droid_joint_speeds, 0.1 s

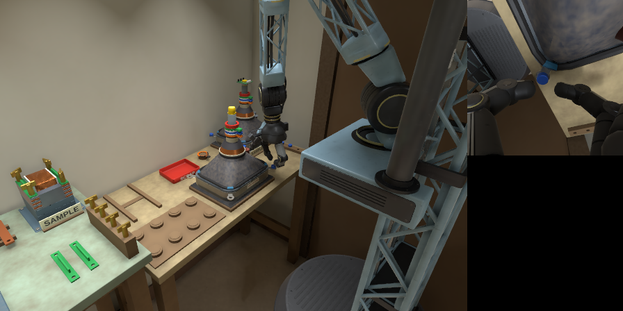R joints -35 32 -27 145 48 13 -17, 415 40 72, -3 -9 -100, 94 -33 0, 25, tips 0 -25 158, 30 125 156, 0 23 161, -30 125 157. Torso joints 478. Camera -208 834 646, 64 -60 -48, -69 -73 -1

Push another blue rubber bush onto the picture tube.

[0.28, -0.11, 0.06, 0.02, -0.32, -0.07, -0.45, 0.83, 0.000, 0.000, 0.000, 0.000, 0.000, 0.000, 0.000, 0.000, 0.000, 0.000, 0.000, 0.000, 0.001]
